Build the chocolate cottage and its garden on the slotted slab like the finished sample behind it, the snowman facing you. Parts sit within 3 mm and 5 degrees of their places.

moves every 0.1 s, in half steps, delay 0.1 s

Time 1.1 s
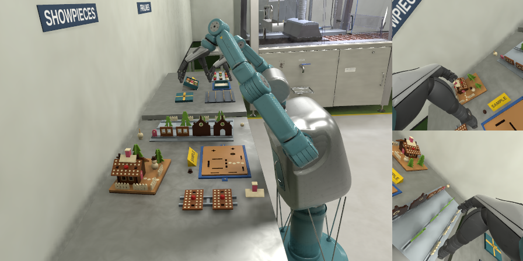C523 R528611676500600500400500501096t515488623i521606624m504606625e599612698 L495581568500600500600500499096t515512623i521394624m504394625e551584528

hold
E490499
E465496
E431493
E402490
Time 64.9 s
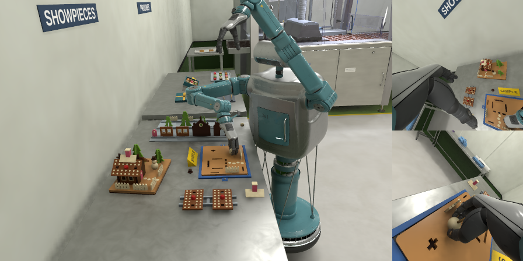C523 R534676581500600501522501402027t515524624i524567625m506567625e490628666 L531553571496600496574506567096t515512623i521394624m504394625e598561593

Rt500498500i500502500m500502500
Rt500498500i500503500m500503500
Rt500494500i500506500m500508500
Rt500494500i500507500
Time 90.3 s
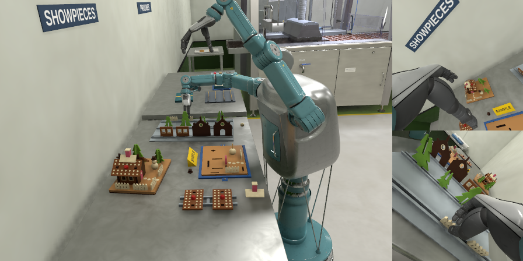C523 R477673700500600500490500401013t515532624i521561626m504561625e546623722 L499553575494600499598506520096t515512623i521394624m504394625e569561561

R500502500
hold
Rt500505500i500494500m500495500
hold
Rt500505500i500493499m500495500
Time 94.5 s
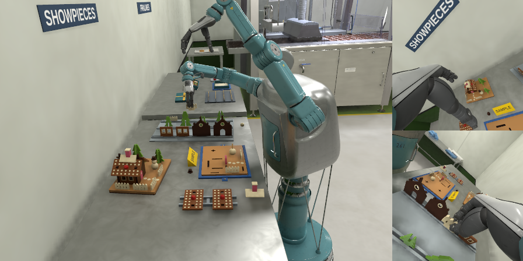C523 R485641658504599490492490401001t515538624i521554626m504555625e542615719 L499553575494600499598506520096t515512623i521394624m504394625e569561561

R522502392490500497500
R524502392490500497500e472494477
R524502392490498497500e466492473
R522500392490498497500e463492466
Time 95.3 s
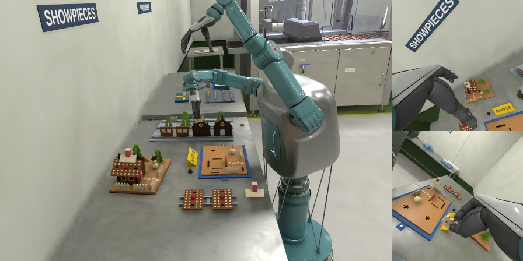C523 R495642612510597478494479403001t515538624i521554626m504555625e528614707 L499553575494600499598506520096t515512623i521394624m504394625e569561561

R522502392490498497500e457494440
R522502392490498497500e460494434 Le502500502
R524502392490498497500
R524502392490500497500
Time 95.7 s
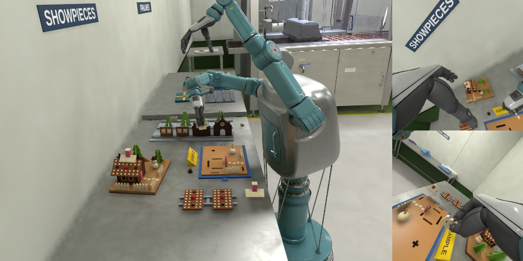C523 R500642589512595472495473404001t515538624i521554626m504555625e519612694 L499553575494600499598506520096t515512623i521394624m504394625e568561561

R522502392490500497500
R522502392492498497500e472492415
R522502392492498497500e478490414
R522502392490498497500e482494412
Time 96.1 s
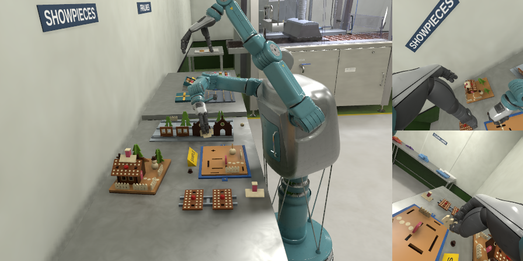C523 R505642566515593467495468406001t515538624i521554626m504555625e511612677 L499553575494600499598506520096t515512623i521394624m504394625e568561561

R522506398490500497500t500510497i500492497e488502413 Le502500502
R518518411492500499500
R515530427494500499500
R508550453496500500500
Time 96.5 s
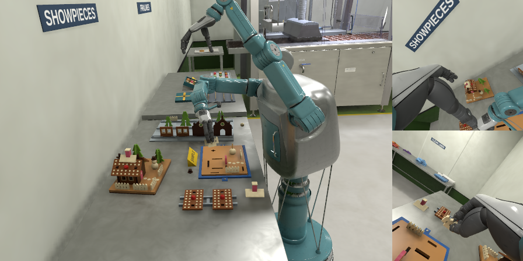C523 R509645546517591462496462407001t515537624i521553626m504555625e508612659 L499553575494600499598506520096t515512623i521394624m504394625e569561561

R504568474496500500500
R501578490e499542492
R500580498e498540496 Le500500500
R500574500
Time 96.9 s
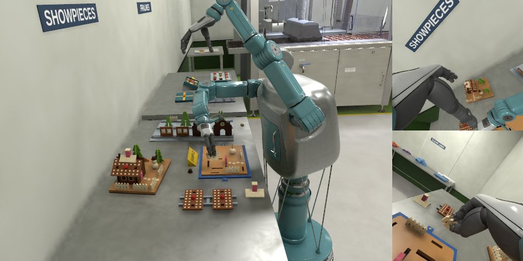C523 R510659541518590460495461408001t515537624i521553626m504555625e508619653 L499553575494600499598506520096t515512623i521394624m504394625e569561562

R500562500
R500542500
R500524502
R500512502
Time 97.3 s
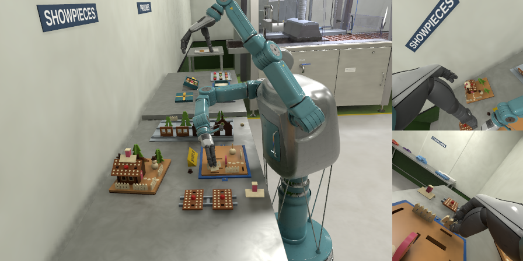C523 R510670541517590460495460408001t515537624i521553626m504555625e508627653 L499553575494600499598506520096t515512623i521394624m504394625e569561561

R500506500
hold
R500500500
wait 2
R500500500500504500500
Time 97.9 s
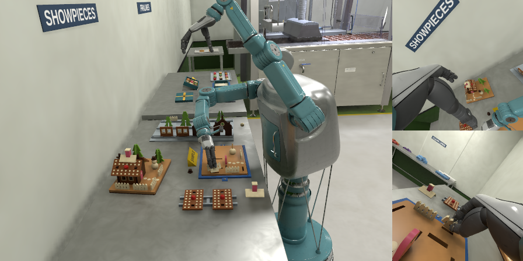C523 R510671541517590460495460408001t515537624i521553626m504555625e508628653 L499553575494600499598506520096t515512623i521394624m504394625e569561561

R500500502500506498500
R500502504
R497504506502502500500
R497506506
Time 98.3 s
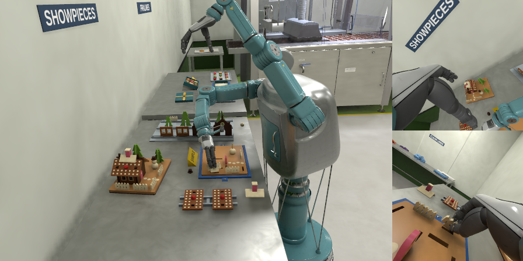C523 R510672541517590460493461408001t515537624i521553626m504555625e508627653 L499553575494600499598506520096t515512623i521394624m504394625e569561561

R500504504502500500500
R500504500510500499500t502510497
R501502494518502502500
R503502488525502508500e504432454
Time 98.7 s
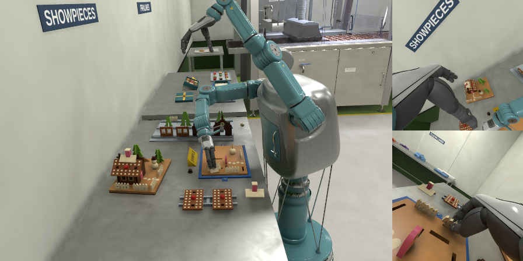C523 R510673542517591463492464407001t515537624i521553625m504555625e508625653 L499553575494600499598506520096t515512623i521394624m504394625e569561561

R507504487527504517500e511416447
R507504489522504518500e514428453 Le500500500
R507504495515504513500e513448467
R502502498507502507500
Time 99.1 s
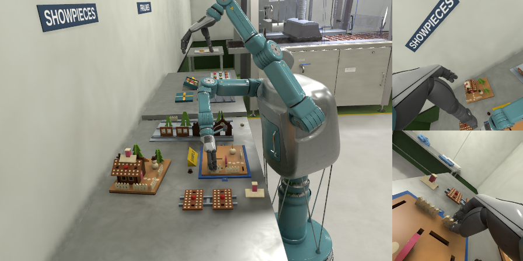C523 R510673540508597479493479402001t515537624i521553625m504555625e510611643 L500553575494600499598506520096t515512623i521394624m504394625e569561562

hold
hold
hold
hold
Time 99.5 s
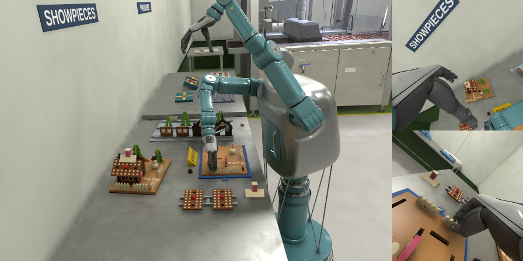C523 R510674540505598482492482402001t515537624i521553625m504555625e511608641 L499553575494600499598506520096t515512623i521394624m504394625e569561562

R500500498504500502500
R500502496510500503500
R503504492518500506500
R503506490524500506500
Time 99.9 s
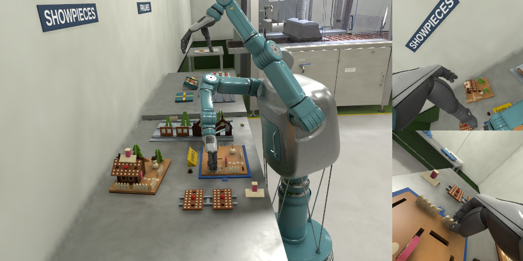C523 R510674540503599485492485401001t515537624i521553625m504555625e511607639 L499553575494600499598506520096t515512623i521394624m504394625e569561562

R503504492522500506500
R502502496514500503500t501508498i499494498m500498499e506502478
R500500498t500503499i500498499m500499499
R500500500502500500500t500499500i500501500m500501500
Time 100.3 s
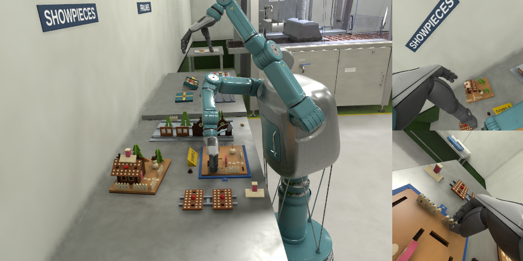C523 R511675539500600499493499400001t515537624i521553626m504555625e513606633 L499553575494600499598506520096t515512623i521394624m504394625e569561561

R500500500t500499500i500501500m500501500
Rt500498500i500502500m500502500
Rt500498500i500502500m500503500
Rt500496500i500506500m500505500
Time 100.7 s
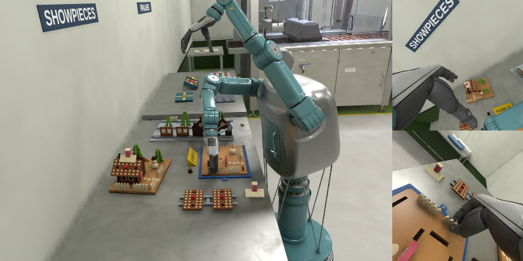C523 R511675539500600500493500400006t515535625i521555626m504557625e513606632 L499553575494600499598506520096t515512623i521394624m504394625e569561561

Rt500497500
Rt500499500
hold
hold
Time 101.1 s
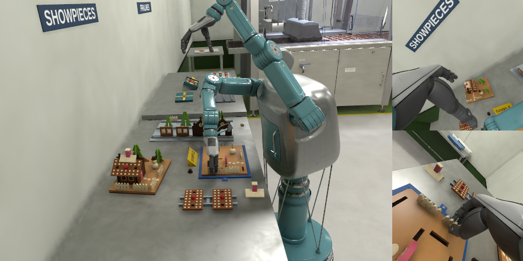C523 R511675539500600500493500400013t515532625i521561626m504561625e513606632 L499553575494600499598506520096t515512623i521394624m504394625e569561561

hold
R500498500
R500494500
R500480500
R498466504t500499500i500501500m501501500
R493454515
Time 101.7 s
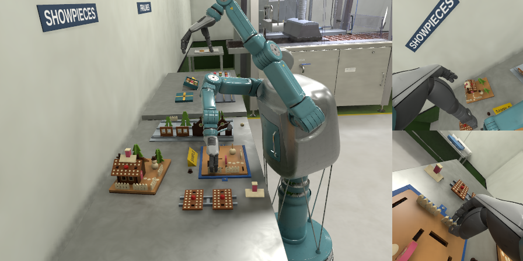C523 R511673539500600499493499400013t515532625i521561626m504561625e513606633 L499553575494600499598506520096t515512623i521394624m504394625e569561561

R487452531m500501500
R479460556
R469472577e489482577
R463484593e490488591
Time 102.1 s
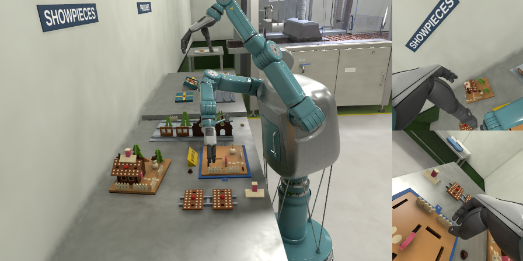C523 R508664545500600499493499400015t515532625i521562626m504562625e512602640 L499553575494600499598506520096t515512623i521394624m504394625e569561561

R461490601500502500500e493498598
R458496607e497508602
R458496609e503510601
R458496609502500498500e509514595
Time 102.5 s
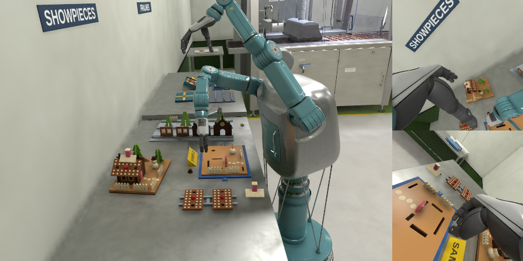C523 R499661569499600499492499400015t515532625i521562626m504562625e511601666 L499553575494600499598506520096t515512623i521394624m504394625e568561561

R458494607e516516592
R458494607e520518588
R458494607502502500500
R456494606
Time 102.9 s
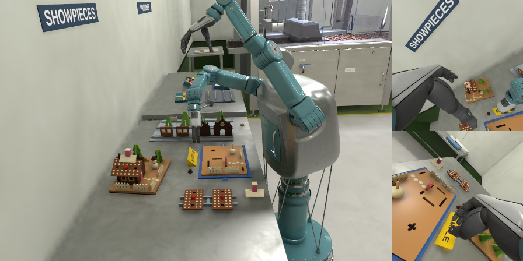C523 R492660588500600499492499400015t515532625i521562626m504562625e514604680 L499553575494600499598506520096t515512623i521394624m504394625e569561561

R458496605
R458496607e532516563
R458494607e533512555 Le500500500
R456492606e532512549
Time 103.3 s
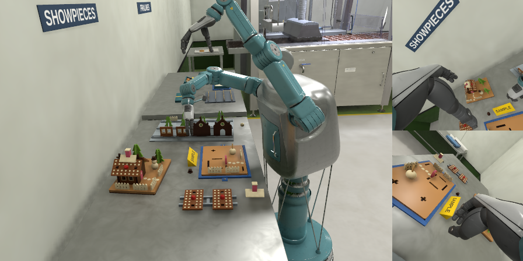C523 R483659611500600500491500400015t515532625i521562626m504562625e520608696 L499553575494600499598506520096t515512623i521394624m504394625e569561562

R458496603502502500500e528514541
R463500593e523512532 Le500500498
R468502581e518510524
R477506558e511508515
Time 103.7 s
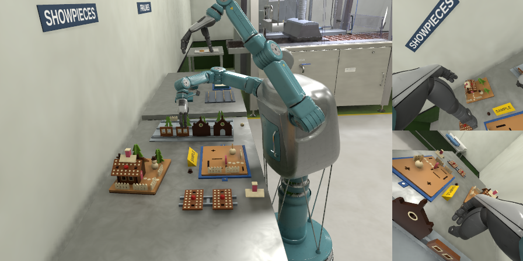C523 R475658632500600500490500401015t515532625i521562626m504562625e526611705 L499553575494600498598506520096t515512623i521394624m504394625e569561562

R485506533
R495506516
R497502506
Le503498506
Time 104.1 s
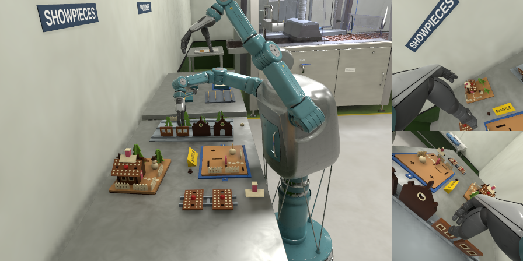C523 R472660641500600500490500401015t515532625i521562626m504562625e528613707 L499553575494600499598506520096t515512623i521394624m504394625e568561560

hold
hold
hold
R500502500
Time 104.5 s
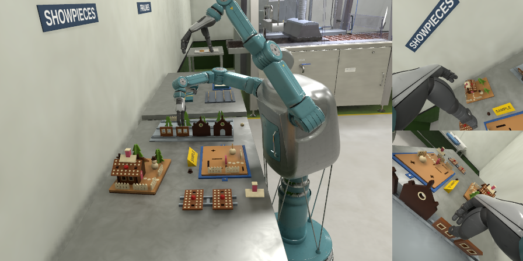C523 R471660641500600500490500401015t515532625i521562626m504562625e528612707 L499553575494600499598506520096t515512623i521394624m504394625e569561561

R500504500
R500512500
R500522498
R502528500498502500500
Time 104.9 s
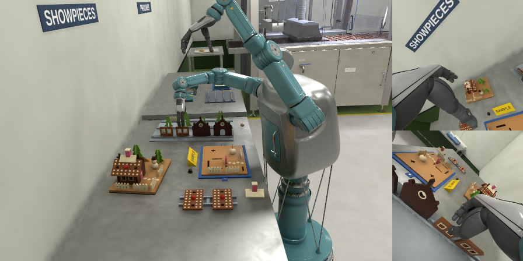C523 R471661641500600500490500401015t515532625i521562626m504562625e528613707 L499553575494600499598506520096t515512623i521394624m504394625e569561561

R502526500
R500518500500500500500
hold
R498502500
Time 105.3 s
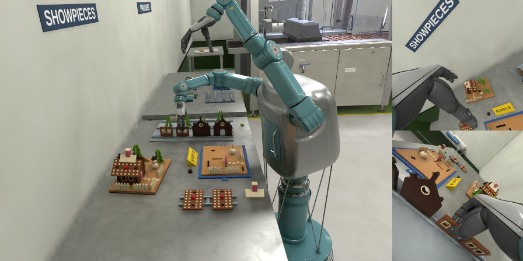C523 R472666641500600500489500401015t515532625i521562626m504562625e528615707 L499553575494600499598506520096t515512623i521394624m504394625e569561561

hold
Rt500506500i500494500m500495500
hold
Rt500506500i500493500m500495500
Rt500506500i500493500m500495500
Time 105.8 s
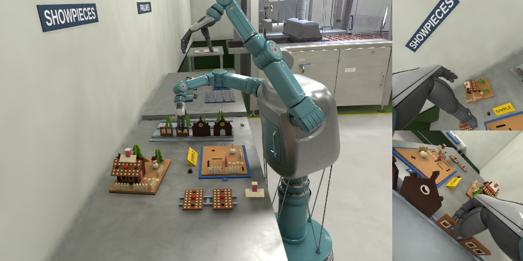C523 R471666641500600500489500401008t515535625i521558626m504559625e528615707 L499553575494600499598506520096t515512623i521394624m504394625e569561561

Rt500501499i500498499m500495500
Rt500505498i500496498m500499499
Rt501510496i499494497m501499498
Rt502515495i499492497m501499498
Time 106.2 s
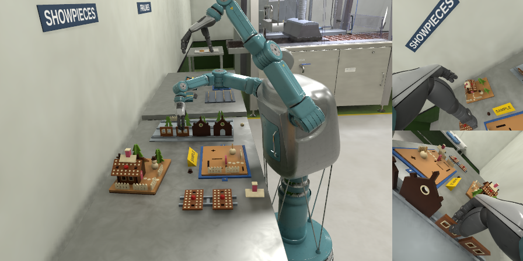C523 R471666641500600500489500401004t515536625i521555626m504556626e528615707 L499553575494600499598506520096t515512623i521394624m504394625e569561561

Ri499491497m500497499
R500498500m500496499
R500492500
R500482500m500496498
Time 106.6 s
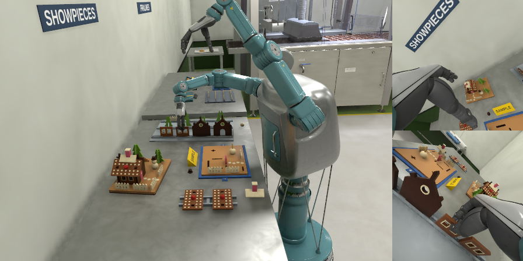C523 R471666641500600500489500401003t515537624i521555626m504557625e528615707 L499553575494600499598506520096t515512623i521394624m504394625e569561561

R500476500
R500474500
R500480500
R500488500
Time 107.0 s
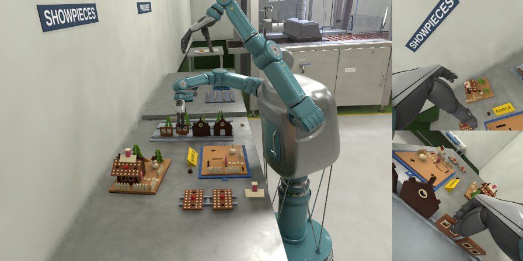C523 R471662641500600500489500401003t515537624i521555626m504556625e528614707 L499553575494600499598506520096t515512623i521394624m504394625e569561561

R500494500
hold
hold
hold
